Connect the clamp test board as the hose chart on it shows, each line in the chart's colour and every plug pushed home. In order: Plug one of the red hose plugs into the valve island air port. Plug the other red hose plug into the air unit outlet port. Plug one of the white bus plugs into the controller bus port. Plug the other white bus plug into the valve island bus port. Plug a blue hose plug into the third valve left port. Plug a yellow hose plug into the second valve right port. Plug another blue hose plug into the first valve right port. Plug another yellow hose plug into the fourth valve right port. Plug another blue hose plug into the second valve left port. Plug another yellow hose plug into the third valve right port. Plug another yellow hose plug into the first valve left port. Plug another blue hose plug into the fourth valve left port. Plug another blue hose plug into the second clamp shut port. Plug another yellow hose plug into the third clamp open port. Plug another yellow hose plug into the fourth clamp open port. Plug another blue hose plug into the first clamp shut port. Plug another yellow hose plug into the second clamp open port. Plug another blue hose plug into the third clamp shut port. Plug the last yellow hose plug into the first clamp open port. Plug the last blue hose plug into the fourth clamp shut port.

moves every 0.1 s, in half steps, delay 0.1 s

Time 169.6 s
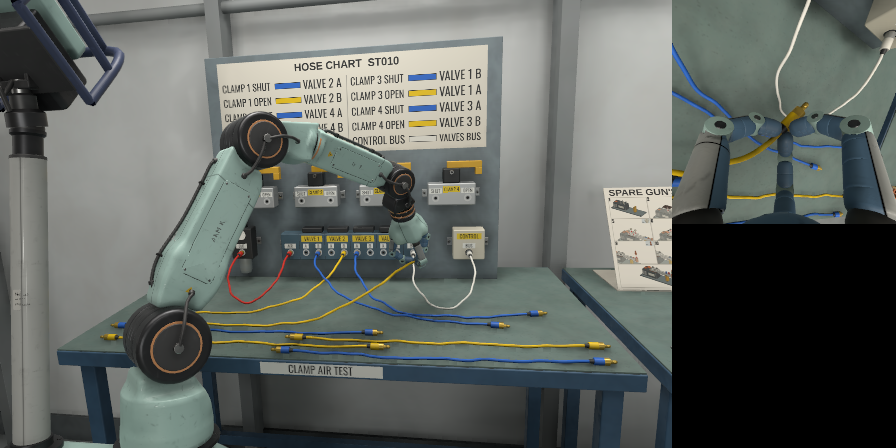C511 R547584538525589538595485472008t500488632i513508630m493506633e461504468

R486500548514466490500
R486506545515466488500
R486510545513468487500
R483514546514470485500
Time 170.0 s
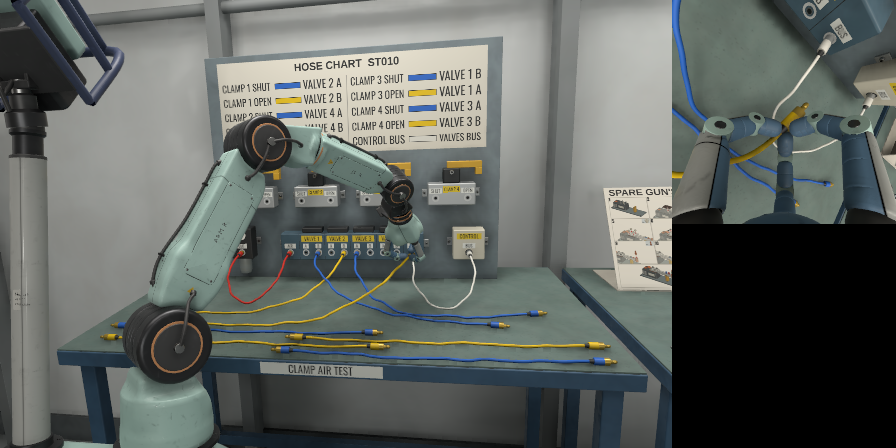C511 R544585549521583552598478495008t500488632i513508630m493506633e462505470

R482516548514472485500
R478522555512478489500
R475528562508484491500
R485524559
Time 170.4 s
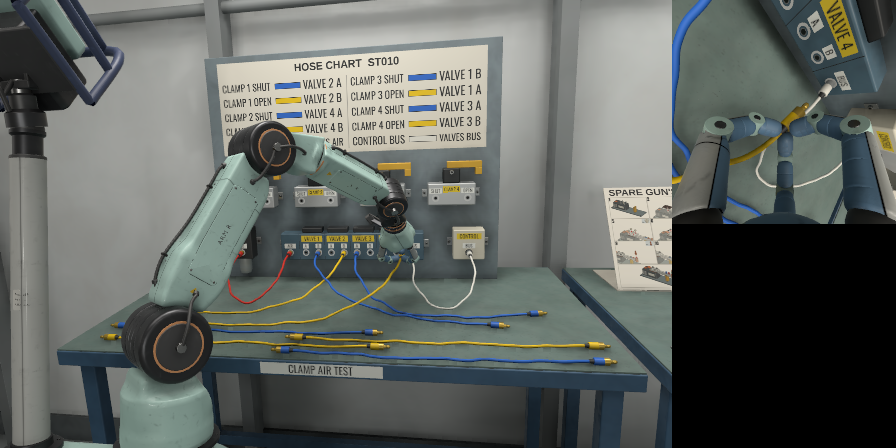C511 R539589561518576563594469511008t500488632i513508630m493506633e464508473

R493516550
R500510538
R502508532
R502506523
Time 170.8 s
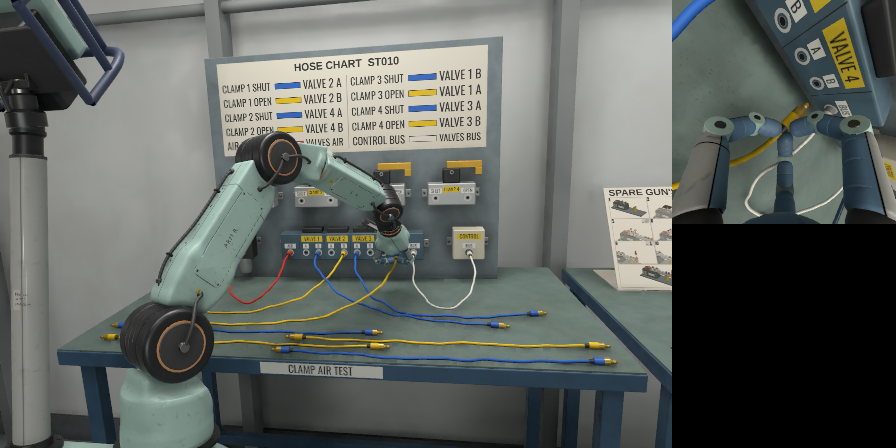C511 R539592571518575563594467513008t500488632i513508630m493506633e466512479

R502504515
R502500508
R500502504
hold
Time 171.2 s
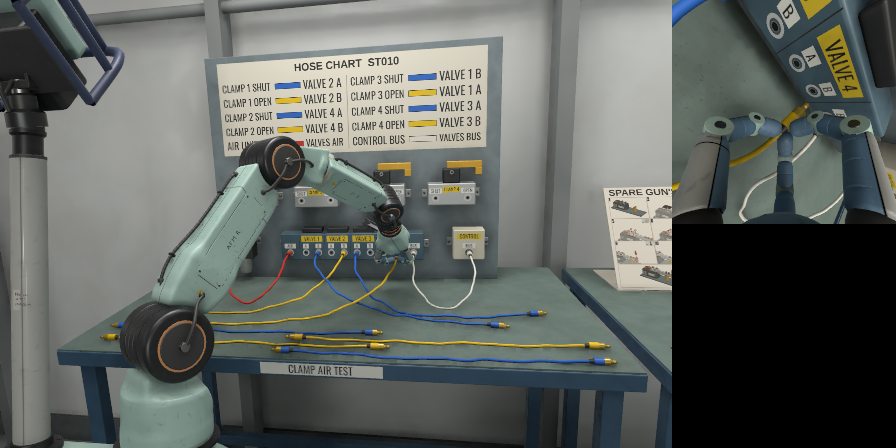C511 R539593574518575564594467513008t500488632i513508630m493506633e467515481

hold
hold
R501500503500498500500
R502500508497496501500
R503500511497494501500
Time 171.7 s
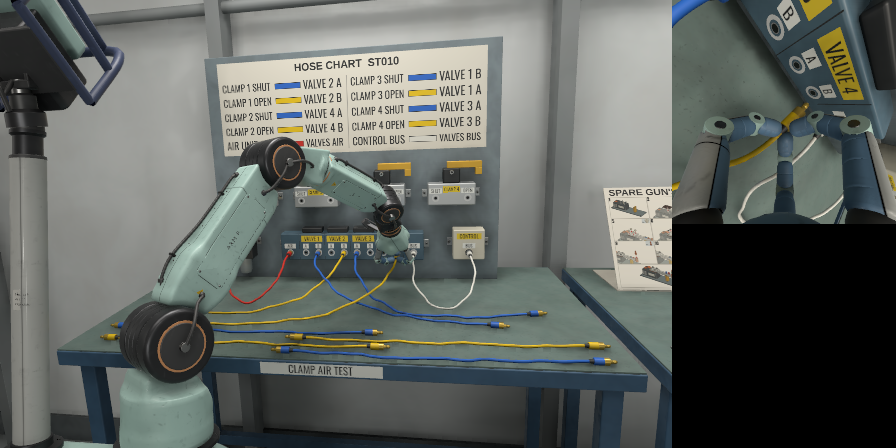C511 R539593575517575564593467514008t500488632i513508630m493506633e467515481

R500500512496494502500
R501500510496494500500
R503500511496496500500
R500500512
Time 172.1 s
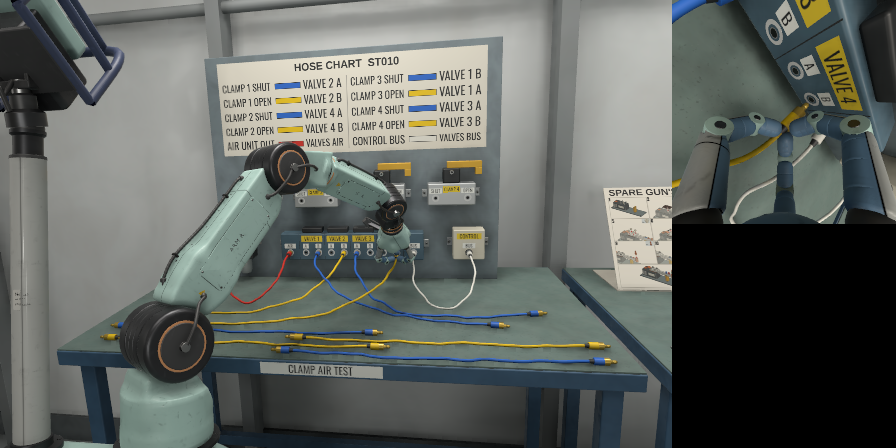C511 R539593577514577562593468519008t500488632i513508630m493506633e469518483

R500498512
R501498510
R501498510
R501496510502498501500
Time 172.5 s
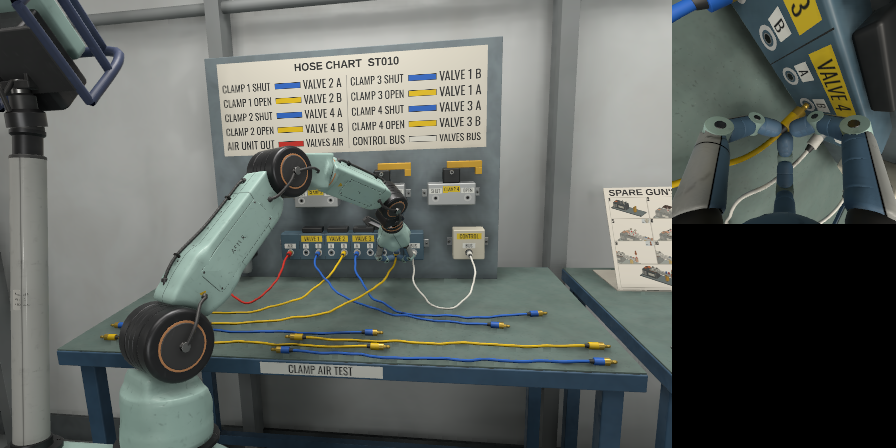C511 R539593579514578561593469519008t500488632i513507630m493506633e470520484

R501496513507498500500t500504498
R502500515511500497500
R500502514508500498500
R501500517
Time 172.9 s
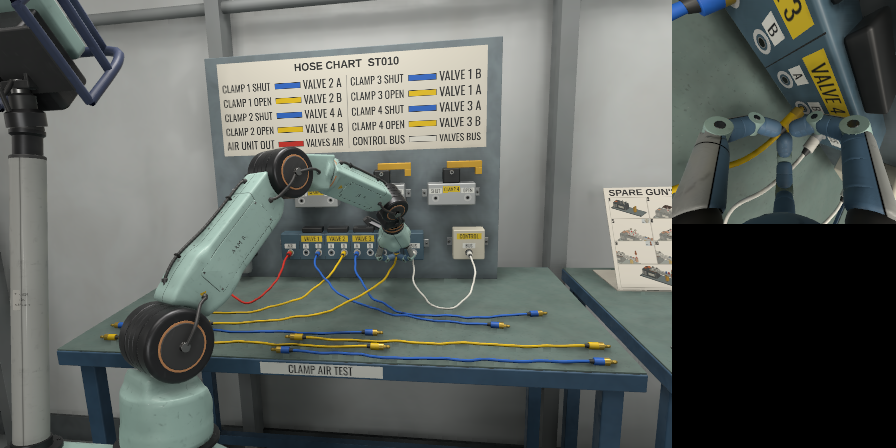C511 R540593581514575565593467518008t500488632i513507630m492505632e471520484

R502502520
R503504518
R503504518
R500502519
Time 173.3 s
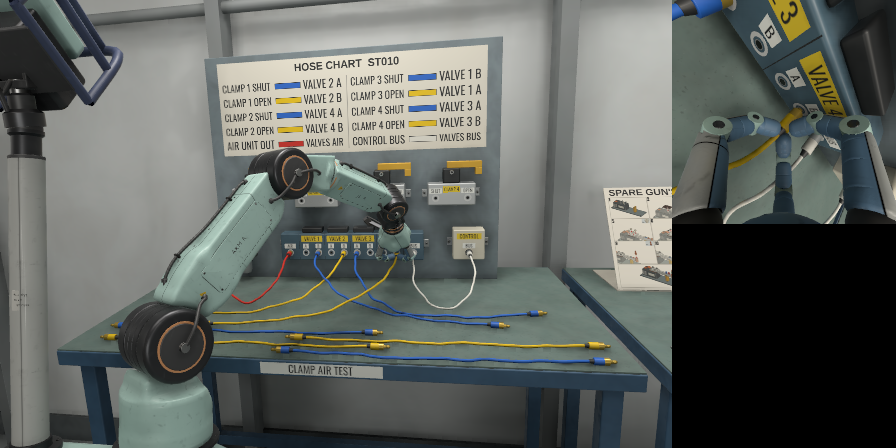C511 R540593582514574566593467518010t500487632i513507630m490505632e471521485

R498498518t500506498i499499499m508496496
R498500518
R501504517t500507497i497499499m511496495
R502504520t500508496i497499499m512495494
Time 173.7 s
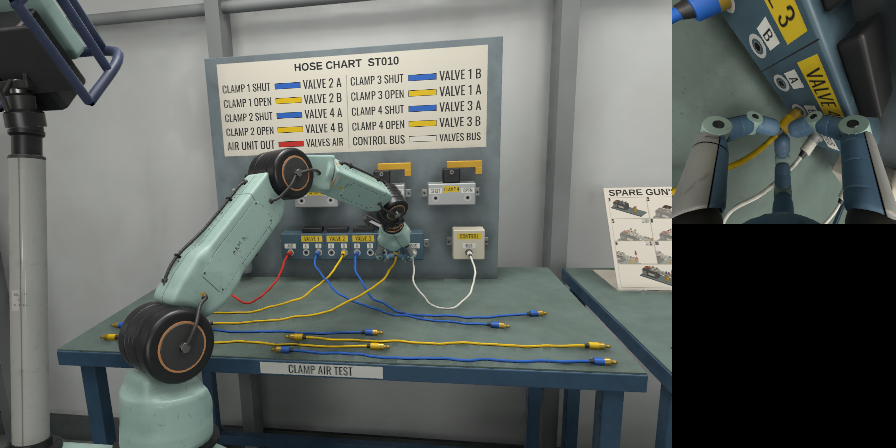C511 R540592582514574565593467518010t500486633i512507629m489504632e471521485

R501504524
R503504530t500509495i497498499m513495493
R503504533i497498498m514494492
R501504506500500500500t500512493
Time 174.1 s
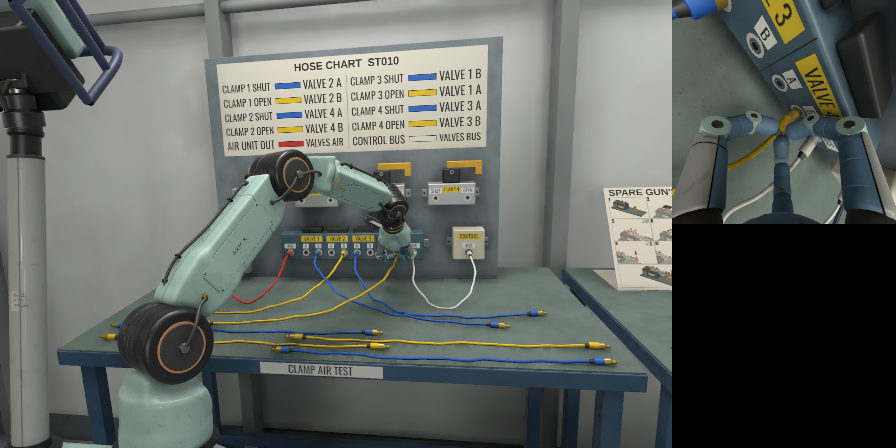C511 R540592583514574565593467518009t500485633i509506628m488504633e471522485

R499506494m516493490
Rt500511493i496498499m515492489
Rt500512492i495497498m516491487
hold
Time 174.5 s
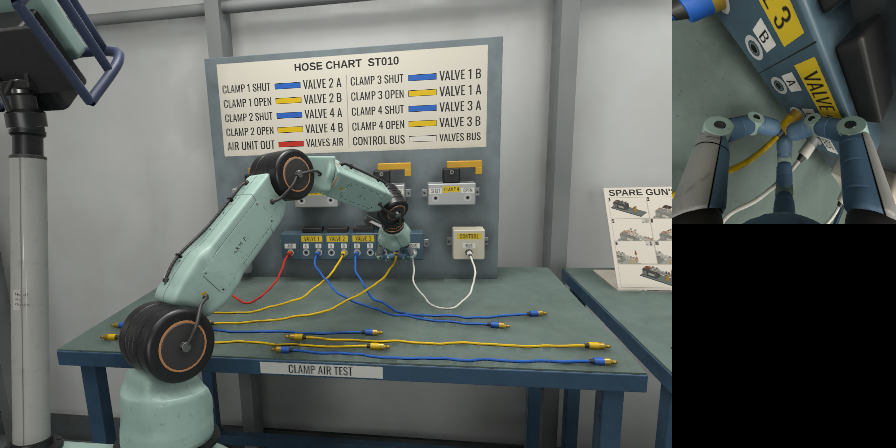C511 R540592583514574565593467518008t500487633i510506627m491506634e471521485

hold
R499502502
R498502496
R496500491
R497500486t500512491i494496497m516489486
R497500486500500500500
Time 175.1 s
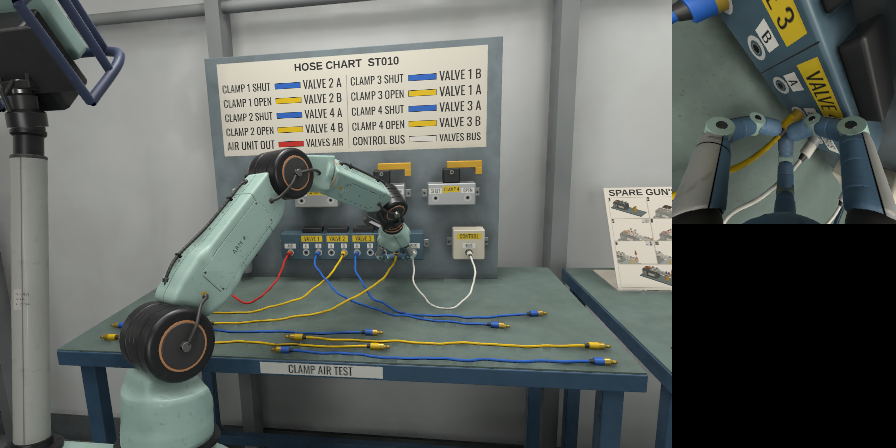C511 R540593583514574565593467518006t500489633i510506627m492508635e471521485

R499498490
Rt500510493i496497500m514486486
hold
hold
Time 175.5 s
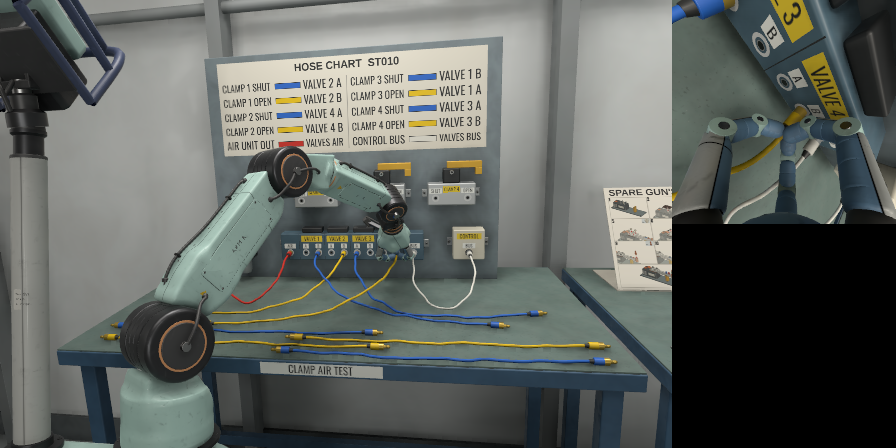C511 R540593582514574565593467518001t500491632i506504626m495509634e470520484

hold
Rt500511492m515486485
Ri496497499m515487486
R499498497t500506495i499499501m510491489
R500498500t500498498i505503504m499497495
R499498497t500491500i509505506m492501497
R500498493t500491500i511506507m490502498
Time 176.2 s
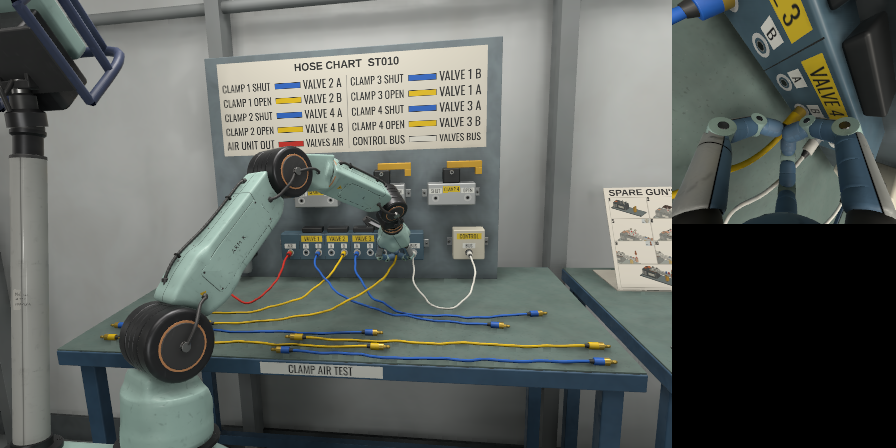C511 R539593582514574565593467518004t500489633i507504627m494509634e470520484

R499498490t500492500i509506506m489501500
R499498490i506504503m493501501
R499492487i504502501
R499482483i501500499
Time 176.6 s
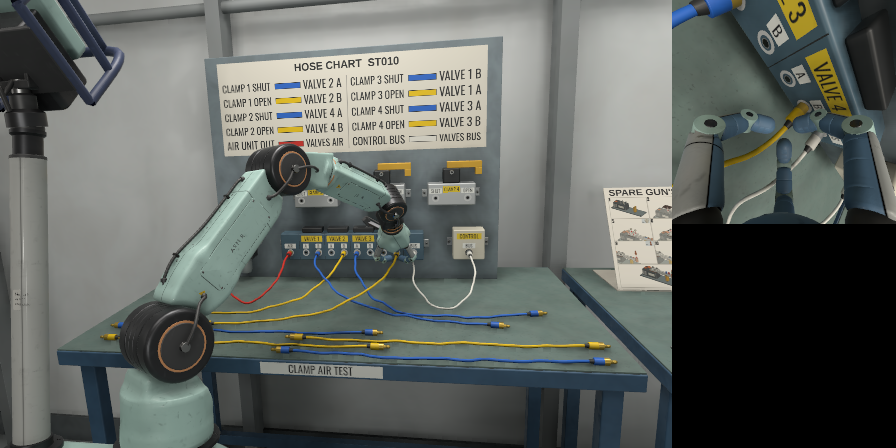C511 R539592579514574565593467518023t500480633i517510634m483510633e470518483

R496468472
R494458464
R493458462498504503500
R494464461493510507500
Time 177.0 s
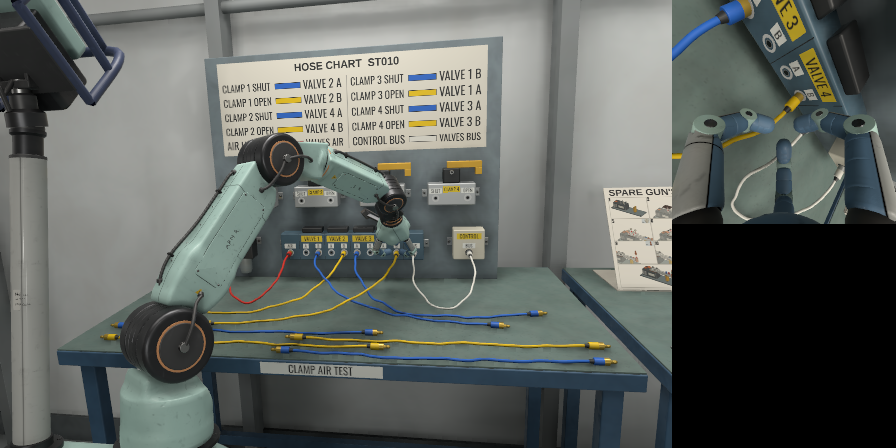C511 R538585573514574565593467518024t500480632i518510633m483510633e467513479

R489462446483522515500
R483460433476536523500
R474474425474544524500
R466496422473548521500
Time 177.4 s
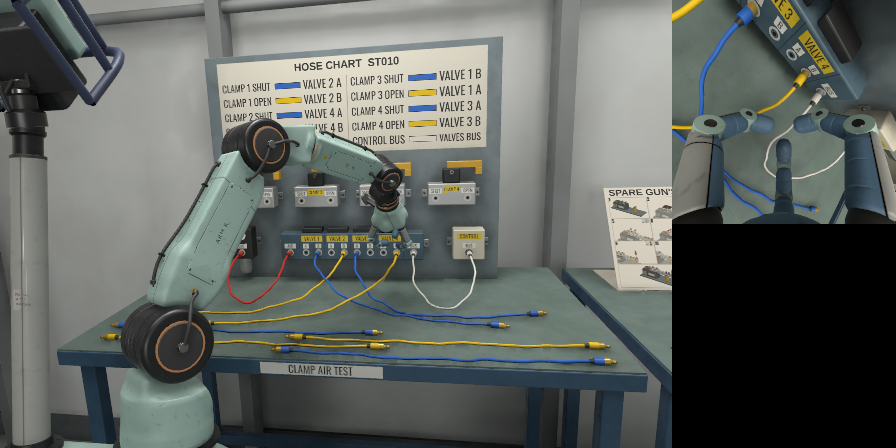C511 R535577560516584553598481501024t500480632i518510633m483510633e461506473

R463510420473552516500
R458518417474556512500
R456522416477558507500
R454524415480558502500
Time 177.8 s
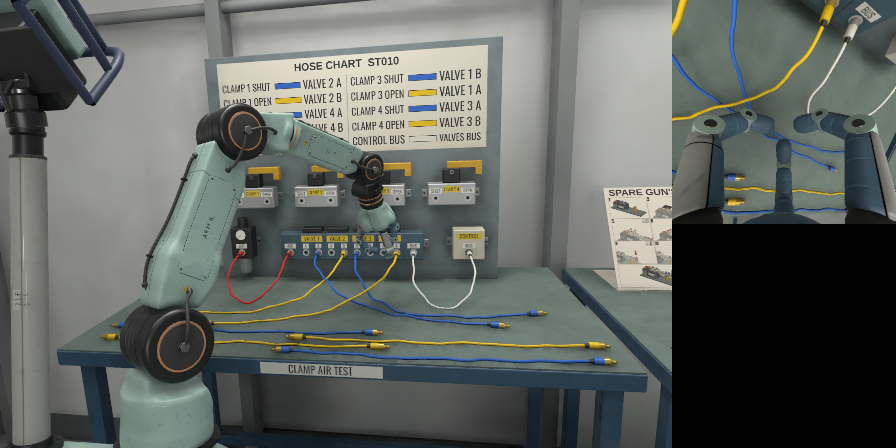C511 R526579541522593529593489465024t500480632i518510633m483510633e451500468

R453526412483556497500
R452526411486554492500
R452526411492554486500
R453526412498552485500
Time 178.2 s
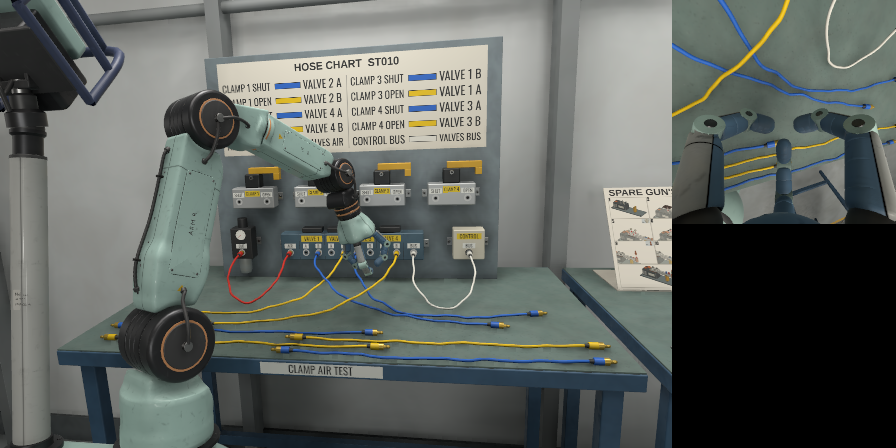C511 R516585522534594508570480431024t500480632i518510633m483510633e440494460

R454530415502546482500
R459538418504542482500
R473556438505530484500
R488572462504520490500
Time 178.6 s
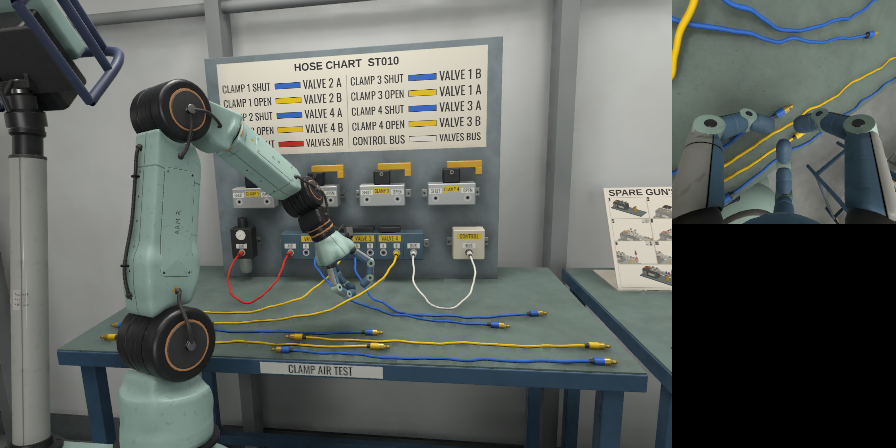C511 R507592503548588497540475412024t500480632i518510633m483510633e430490450

R499568483
R504554493
R504536498
R503522499
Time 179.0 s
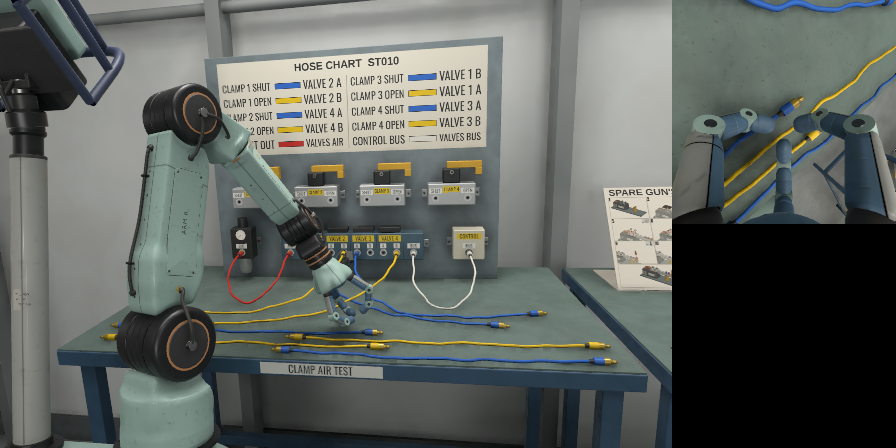C511 R507606500550586495534475410024t500480632i518510633m483510633e434491455

R502510501
hold
hold
hold
R503502499
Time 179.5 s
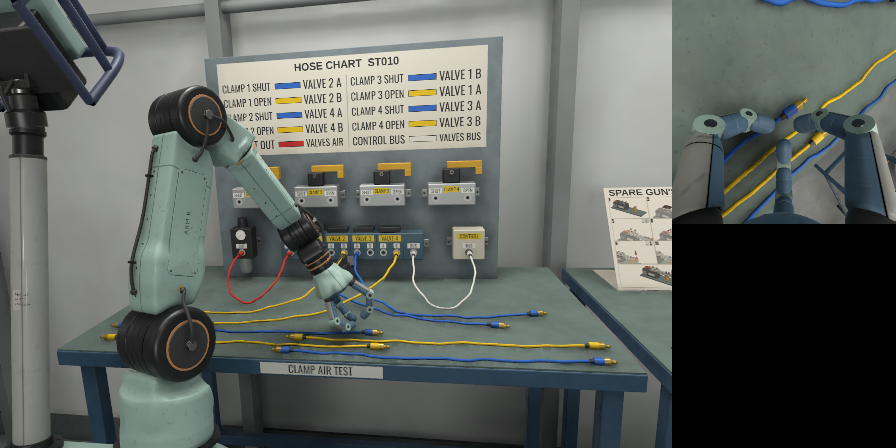C511 R507608500550587495535475410024t500480632i518510633m483510633e435492457

R506506499
R506508499500502500500
R507508500
R507510500
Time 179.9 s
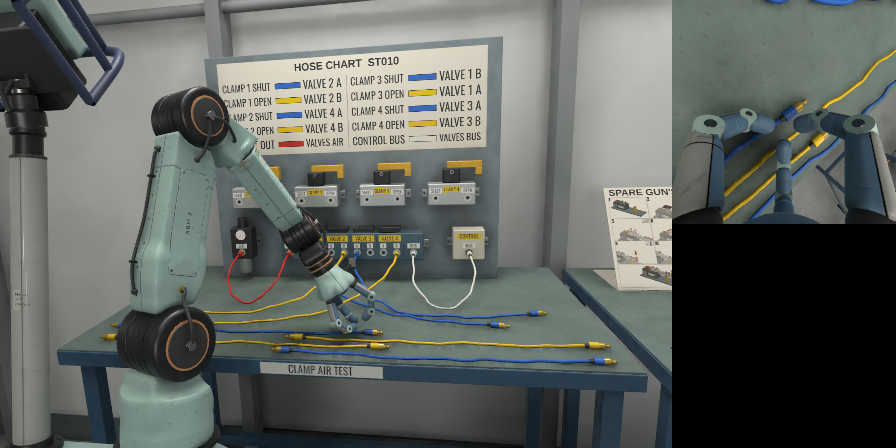C511 R508609500550587494534475409024t500480632i518510633m483510633e436493458

R508510498
R508508498
R507508500
R506508499503502499500
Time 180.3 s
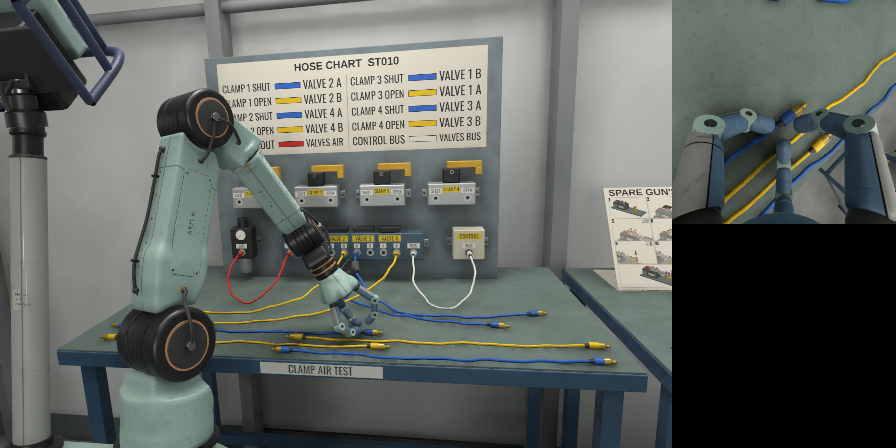C511 R510611499550587494534475409024t500480632i518510633m483510633e438493459

R506510499
R504510500500500500500
R504510500
R503510499
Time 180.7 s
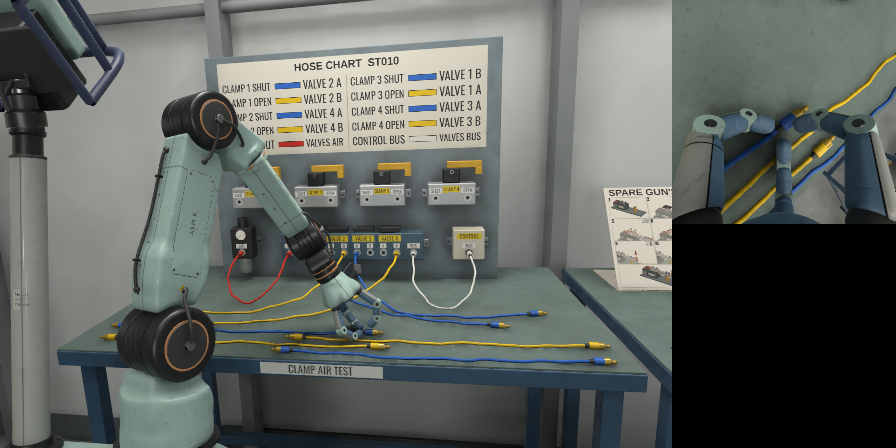C511 R511613499550587495533475409024t500480632i518510633m483510633e439494461

R500500500
hold
R503500499
hold
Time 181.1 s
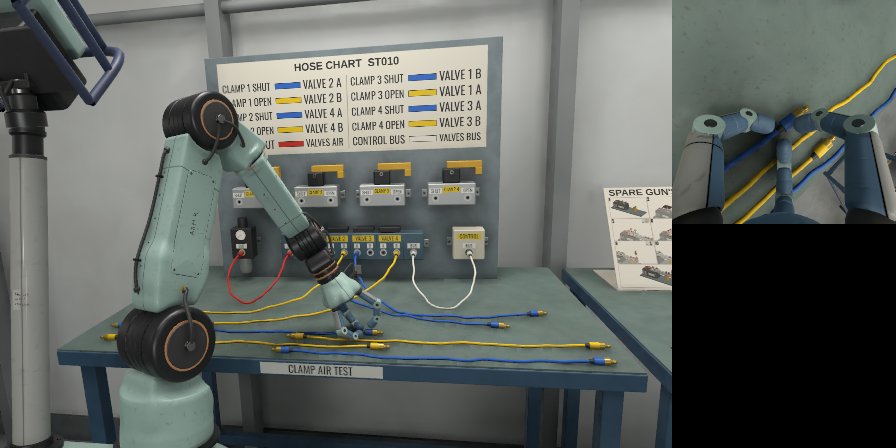C511 R511613499550587494533475409024t500480632i518510633m483510632e439494461

hold
hold
R503506499t500505500i495498500m504498500
R503512499
R502512501t500505500i496498500
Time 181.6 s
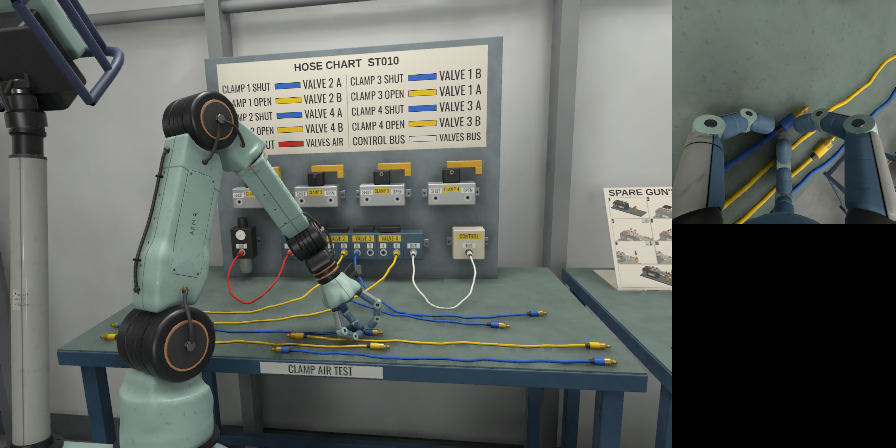C511 R511613499550587495533475409022t500481632i517510633m484509632e440494461

R502510501t500504500i496497500m502497501
R502512501t500504500m502497501
R502514501t500504500m502497501
Rt500499500m502496501
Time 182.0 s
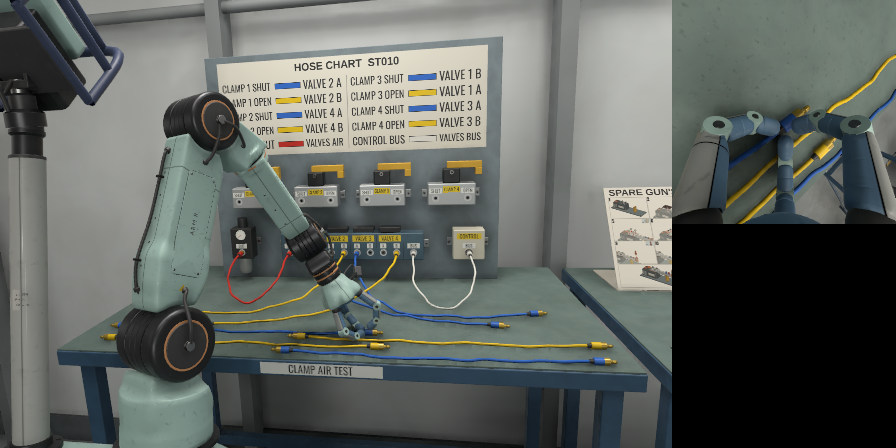C511 R511614499550586494533475409014t500487633i516509633m489508632e440494462

Ri495497500m502496501
Rm503496501
R501510498i499500500m503496500
R503502499t500503498i496499498m501497498
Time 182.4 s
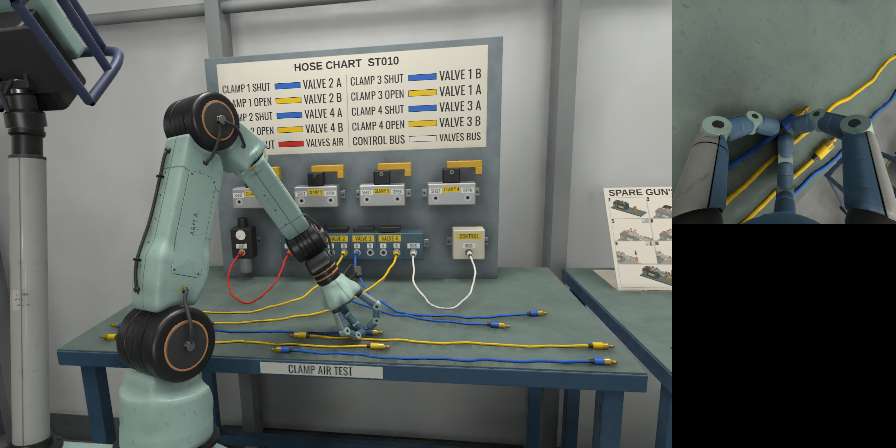C511 R511614499550586495533475409012t500486633i516508633m493506632e440494462

R502490501t500505498i494498497m503496497
R499474502i494498497
R497460501t500504498i496498498m504496497
R493452500t500505497i496498498m505495495
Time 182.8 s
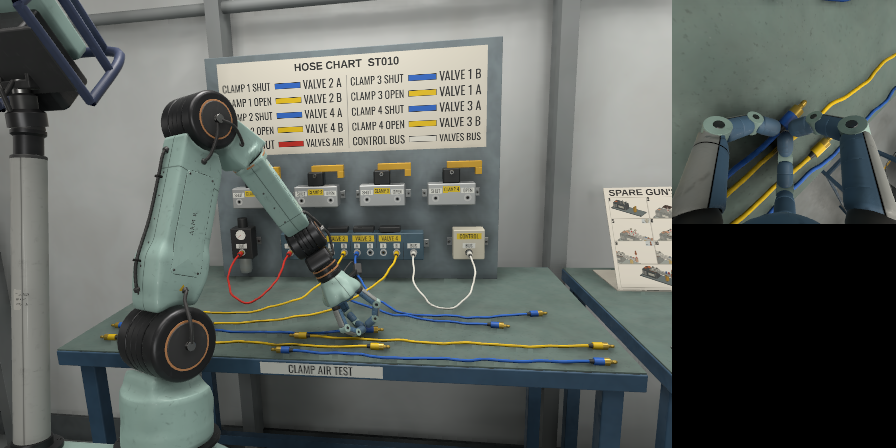C511 R511611499550587495533475409008t500487633i512507630m493506632e438494460

R489450503t500506497m506495495
R492468502t500506496i496498498m507494494
R497488501t500507496i496498498
Rt500507495i496498498m508492493
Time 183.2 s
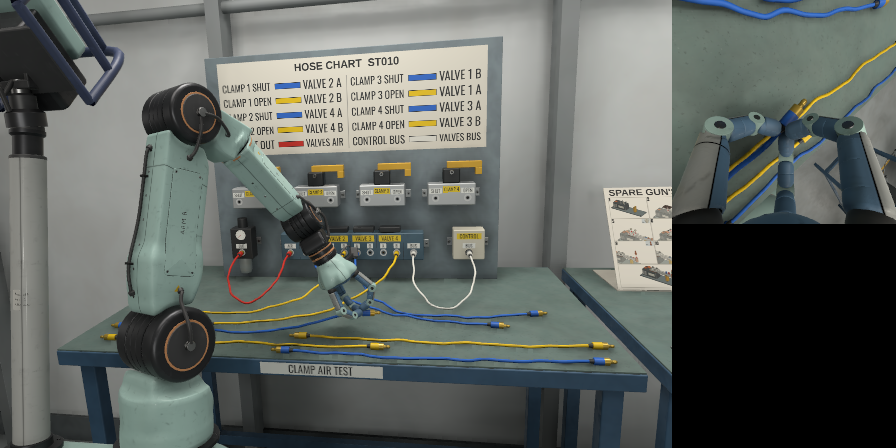C511 R509602499550586495533475409005t500488633i509505629m494507632e434491454

hold
hold
R500496507499496502500
R500490519499490506500
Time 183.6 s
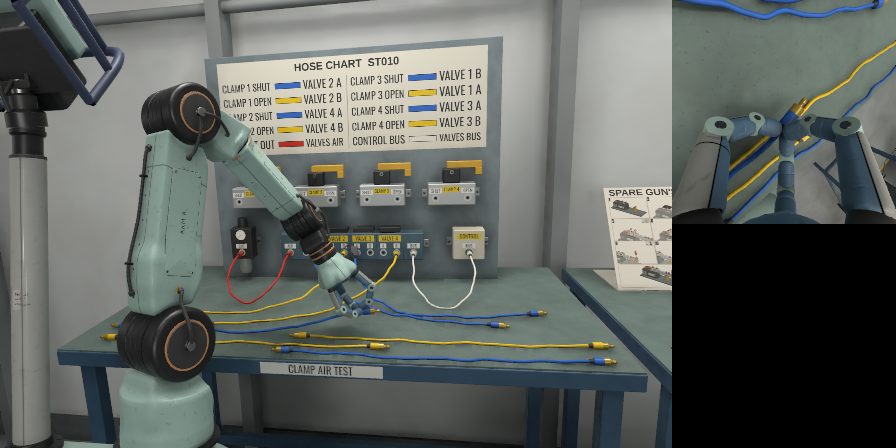C511 R509602499550587495533475409003t500488632i507504628m494507633e433491454

R499480532499482513500
R497472543499474516500
R495468549499468516500
R496468552499466516500
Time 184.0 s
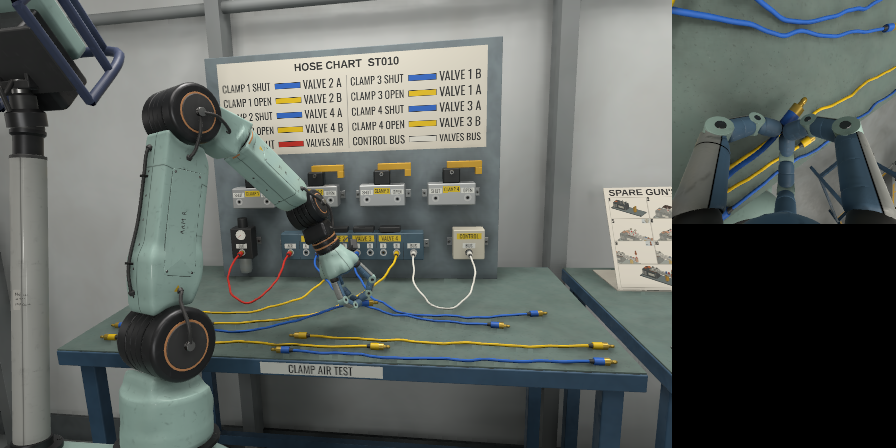C511 R509598506543590500547478414003t500488632i507504628m494507633e434491454

R495470553502466515500t500508495i496498498m509491492
R495470553506464513500
R493474552507464511500t500509495i495498498m510490491
R492478551508466510500t500510494i494498497m511489490
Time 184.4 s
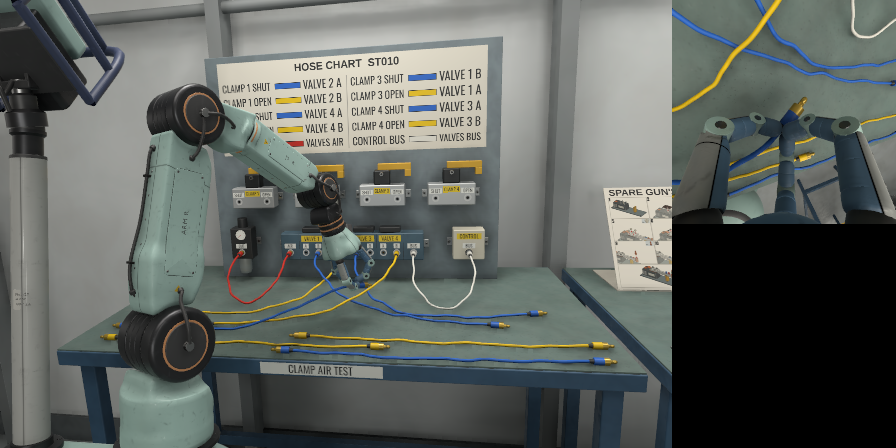C511 R508591518531594511569486430002t500489632i507503628m494507633e435492455

R489480555510466506500t500509495i495499498m510489491
R488482556513464506500t500508495i496500499m509490492
R487486555514464504500t500509494i495499497m510489490
R487488555515466502500t500510493i493498496m512488488
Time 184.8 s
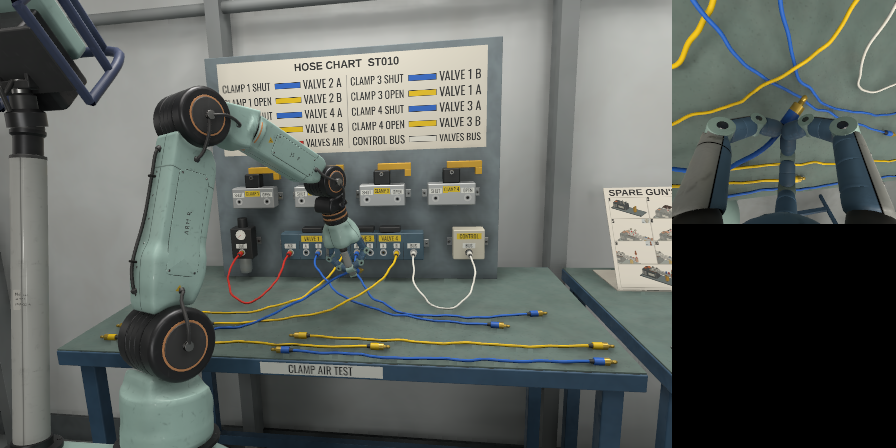C511 R505587531521595525586494450001t500490633i506502628m495508634e437493458

R485490554514466500500t500511493i492497495m513487487
R484492556517466496500
R482496555519468496500
R481500554520468494500
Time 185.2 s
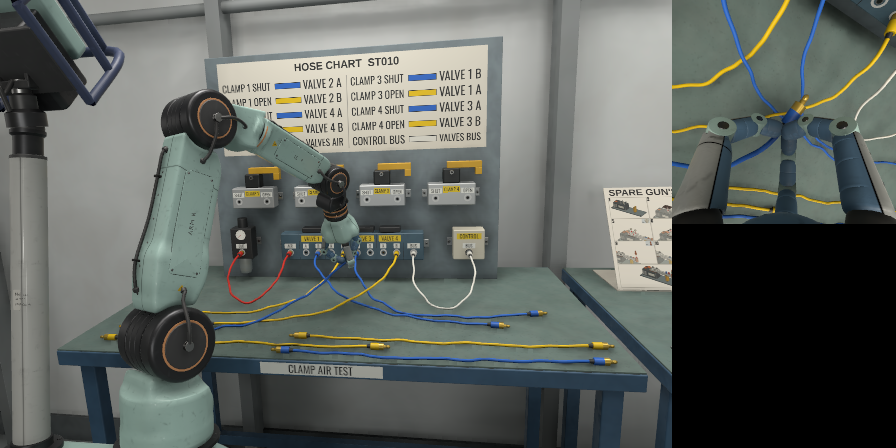C511 R502584543513591539596498473001t500490633i506502629m496509634e439494460

R481504554520468491500t500511492
R479508553519470488500
R476514553520472487500
R474518552520474487500
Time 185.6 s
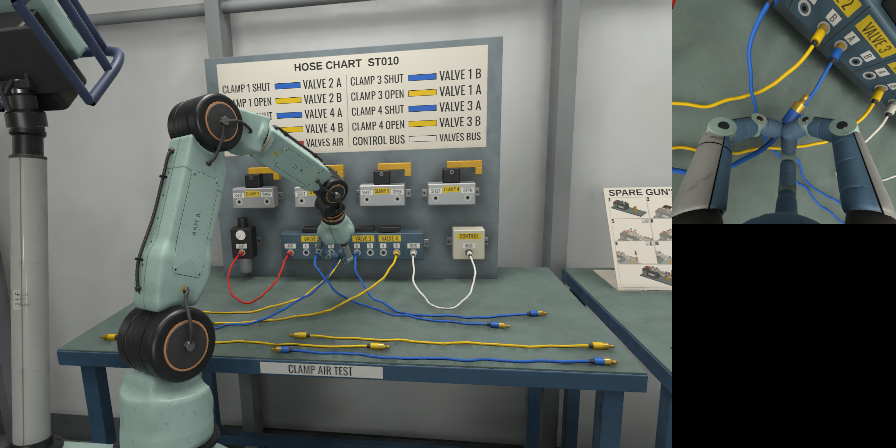C511 R498585556508584554600493496001t500490633i506502629m496509634e441495463

R471522557516478489500
R466528566512486491500
R471524565508494495500
R483518553
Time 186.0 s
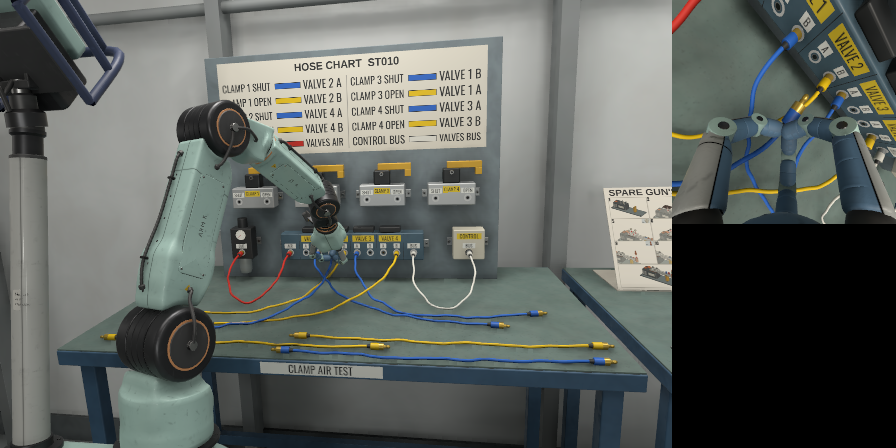C511 R491589570505576565598484511001t500491633i506502629m496509634e443498469

R493514541
R500510533t500510494i493498496m511487489
R504506528t500508495i495499498m509488491
R503506518
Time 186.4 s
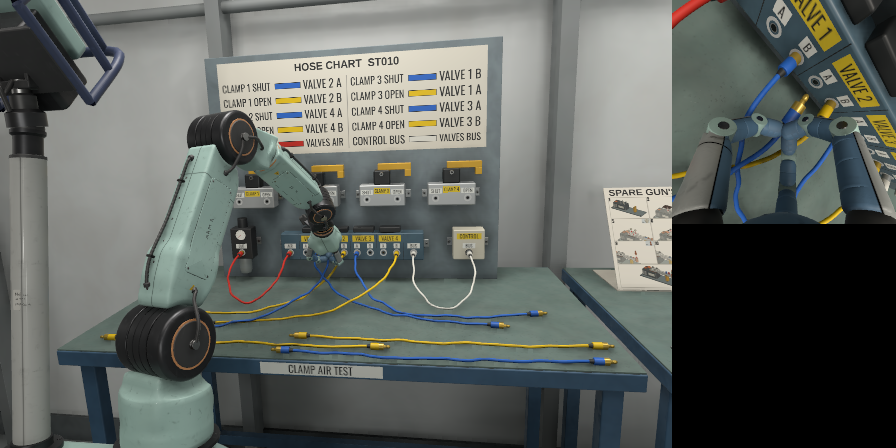C511 R490592580505575565598484511001t500491633i506502629m496509634e446502475

R503502511t500506496i498500499m506490493
R501500506t500507495i496499498m508489491
Rt500506496i498500499m507490493
R499502502t500507495i496499498m508489491
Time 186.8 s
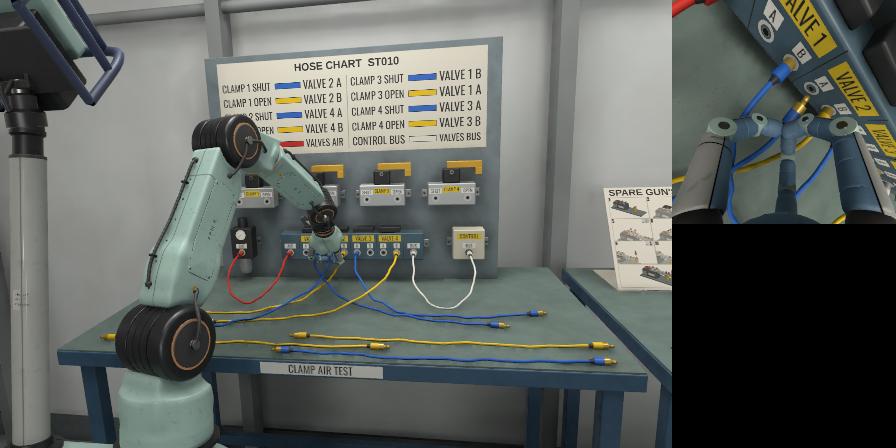C511 R490593583505575566598484511001t500490633i506502629m496508635e447504477

Rt500506496i498500499m507490493
hold
R502500501
R501500503499498502500i497500499
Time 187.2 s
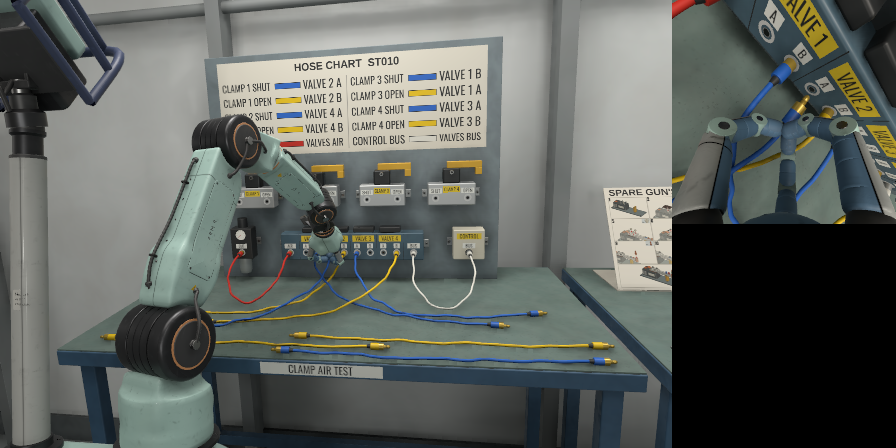C511 R490593583505575566598484511001t500490633i507502630m496508635e447504478

R502500508492496502500t500507496m508490492
R504500512487496501500t500508494i495499497m509489490
R503502514485496502500t500509494i494498496m511488489
R504502512485496502500t500506496i497500499m507490493
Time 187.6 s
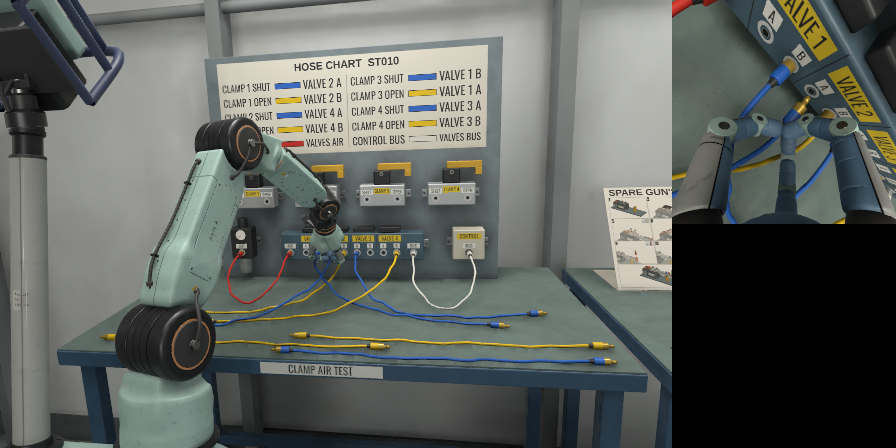C511 R491593584503579562598485514001t500491633i506502630m496508635e448505479

R504502512490498501500t500507495i496499498m508489491
R504502512496498500500t500509494i494498496m510488489
R501498513t500510493i493498495m512488488
R498496511t500511492i492497494m513487486
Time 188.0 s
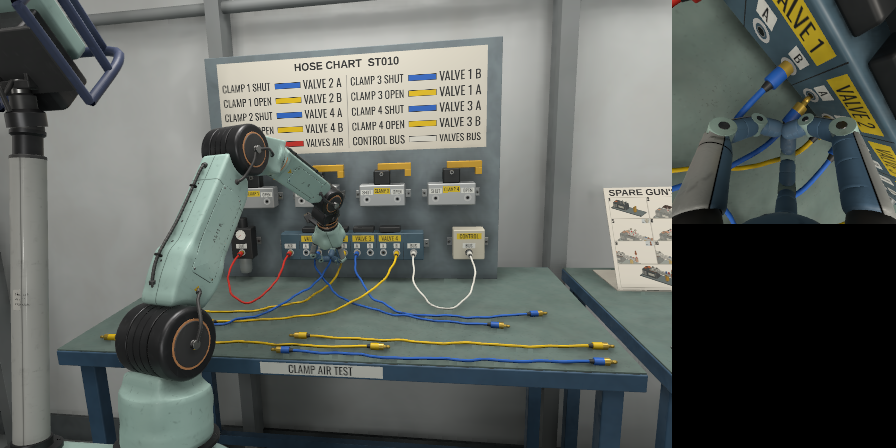C511 R491594586501584555598487516001t500490633i506502630m496508635e450508483

R496496510t500512491i491496493m514486485
R495494511502500501500
R495494511504500500500t500512492
R494496513513500499500
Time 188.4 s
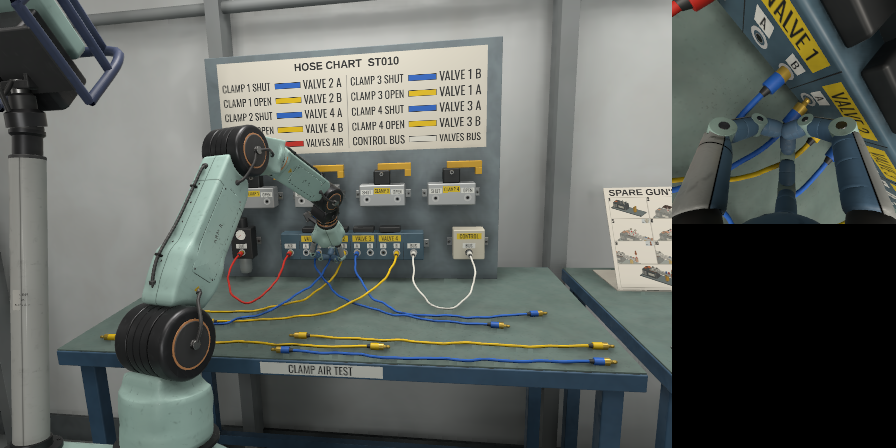C511 R491593587501584555598488516000t500491633i506502629m495508635e449508483

R495498516524502496500
R500500514525504497500
R504500517515504498500
R504502519
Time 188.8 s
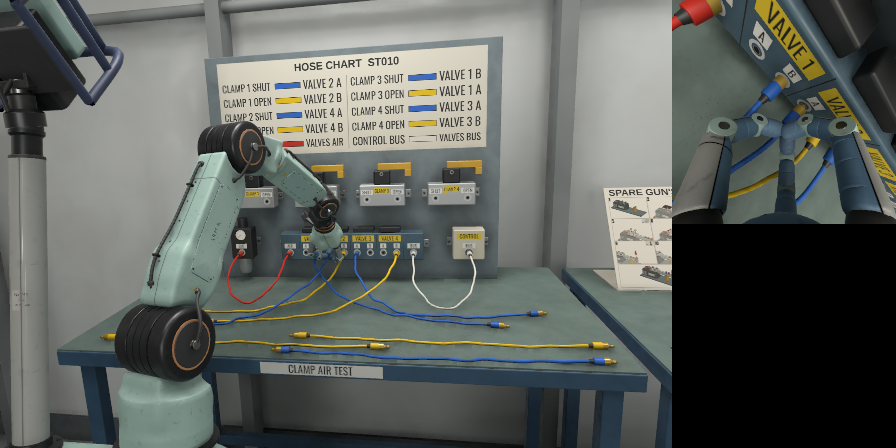C511 R490592588504576565598484513000t500491633i506502629m495507635e448507481

R503502521
R504504519
R503502518
R500498519
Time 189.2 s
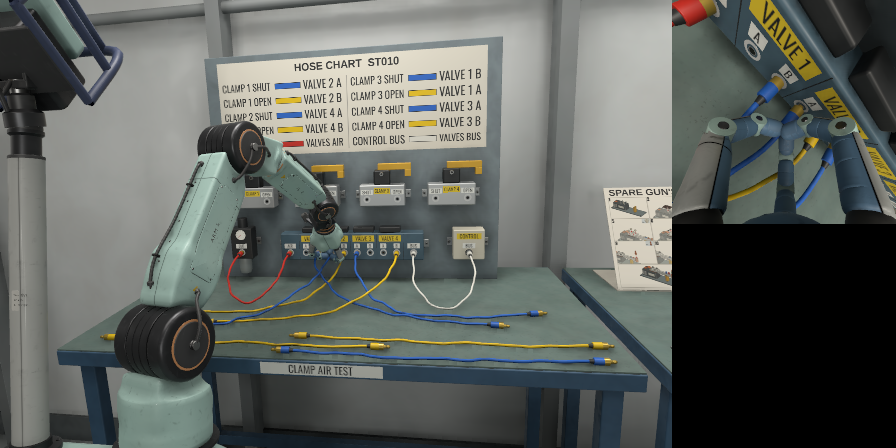C511 R490592589504574567598483512001t500490633i506502629m494507635e448507482

hold
R502502520
R504506517
R503504518
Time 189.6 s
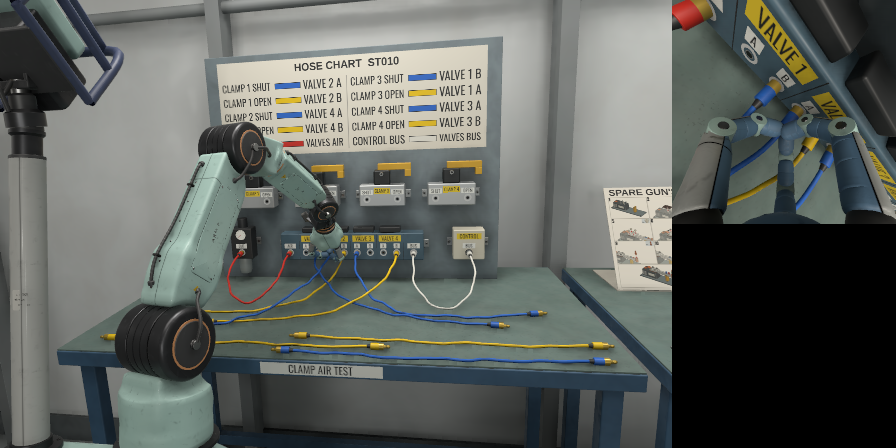C511 R490592590505574567598483512001t500490633i506502629m494507635e448507482

R504504524
R504504528
R504504531
R501504506500500500500
